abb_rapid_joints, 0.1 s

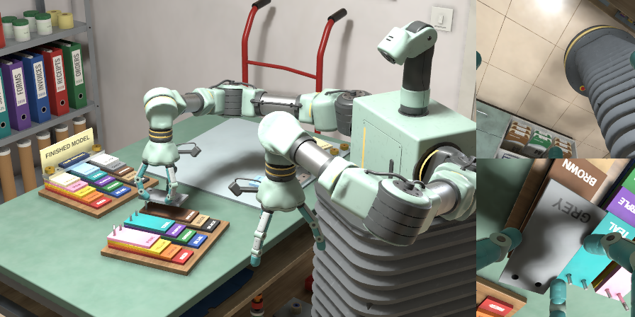R joints 80 55 -67 92 -136 122 128, 531 -355 933, 7 8 -99, 70 70 11, 63, tips 0 -44 146, 30 21 146, -31 21 146. L joints 109 37 -85 111 -112 123 -55, 427 150 1050, 0 0 -100, 0 -100 0, 142, tips 0 82 147, 71 -41 147, -71 -41 147. Torso joints 307. Base. Camera 976 1303 1840, -33 -84 -43, -93 38 -1
T_ROB_R: MoveAbsJ [80.1,55.3,-67.2,91.7,-136.3,122.0,127.6], vmax, fine, tool0;
T_ROB_R: g_MoveTo 63.0;
T_ROB_R: Set_thumb [0.0,-44.4,146.4];
T_ROB_R: Set_index [30.3,21.1,145.8];
T_ROB_R: Set_middle [-30.7,21.0,146.2];
T_ROB_L: MoveAbsJ [108.9,36.5,-85.4,111.5,-112.5,122.7,-55.3], vmax, fine, tool0;
T_ROB_L: g_MoveTo 142.1;
T_ROB_L: Set_thumb [0.0,82.0,146.6];
T_ROB_L: Set_index [71.1,-41.0,146.5];
T_ROB_L: Set_middle [-71.1,-41.0,146.5];
Set_torso [307.4];
Set_base [0.0,0.0,0.0];

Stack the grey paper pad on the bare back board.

T_ROB_R: MoveAbsJ [79.1,55.3,-67.0,91.9,-136.4,121.2,128.1], vmax, fine, tool0;
T_ROB_R: g_MoveTo 48.3;
T_ROB_R: Set_thumb [0.0,-38.7,145.6];
T_ROB_R: Set_index [30.3,17.7,144.9];
T_ROB_R: Set_middle [-30.7,17.7,145.9];
Set_base [0.2,0.0,0.0];
